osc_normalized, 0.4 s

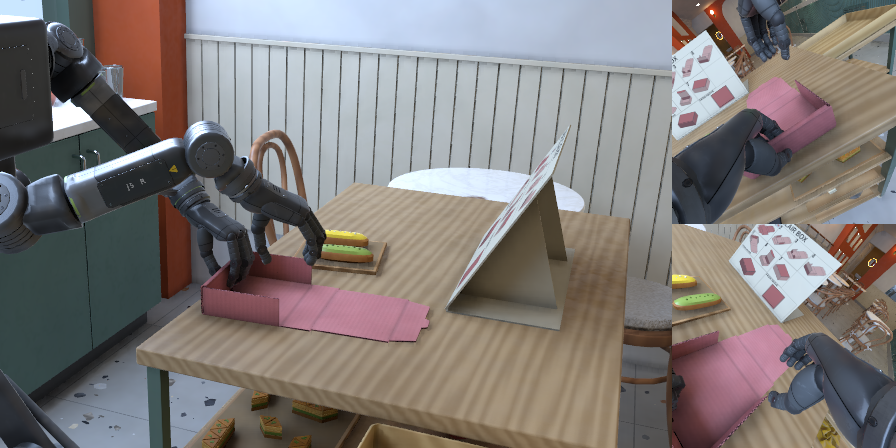R 642 -75 984, 2 16 -99, 89 45 9, 49, tips 15 14 124, 21 79 125, 4 79 125, -12 80 122, -28 82 109. L 494 4 886, 15 -17 -97, -98 9 -17, 3, tips 16 -44 122, 19 -63 125, 5 -62 124, -13 -60 120, -28 -61 109. Base. Camera 1063 -1211 1443, -27 91 -32, 95 30 4

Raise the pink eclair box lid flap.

[-0.150, -0.091, 0.002, 0.006, 0.008, -0.069, -0.03, 0.000, 0.000, 0.000, 0.000, 0.000, 0.000, 0.000, 0.000, 0.000, 0.000, 0.000, 0.000, 0.000, 0.000, 0.000, -0.129, -0.052, -0.002, -0.002, 0.002, -0.064, 1.00, 0.000, 0.000, 0.000, 0.000, 0.000, 0.000, 0.000, 0.000, 0.000, 0.000, 0.000, 0.000, 0.000, 0.000, 0.000, 0.129, -0.067, 0.063]
